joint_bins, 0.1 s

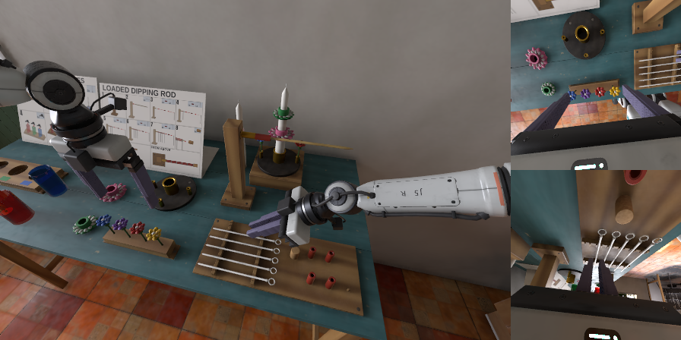R joints 93 18 -126 92 -41 16 121, 445 88 52, 1 71 -71, -100 1 0, 14. L joints -30 117 21 112 108 -71 31, 395 383 170, 0 0 -100, 0 -100 0, 128. Torso joints 387. Base. Camera 151 18 553, 71 16 -68, 22 -98 0

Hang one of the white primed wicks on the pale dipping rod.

123 127 129 124 127 127 125 27 128 128 128 128 128 128 128 255 128 128 128 128
